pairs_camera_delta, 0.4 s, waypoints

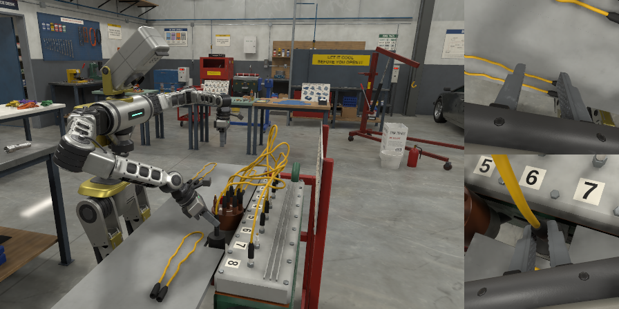R -58 224 1109, 64 66 39, 28 28 -92, 16. L -44 -57 1640, -2 96 28, -16 28 -95, 41. Base. Camera 610, 2 -96 -28

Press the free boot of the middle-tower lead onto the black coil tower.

R: position x=-1 y=+13 z=+4 rotation rx=-0.1 ry=-0.5 rz=+2.0 grip=-16 | L: position x=+2 y=+1 z=-1 rotation rx=+0.1 ry=-0.1 rz=+0.2 | base forward=+0 left=+0 turn_left=+0.0
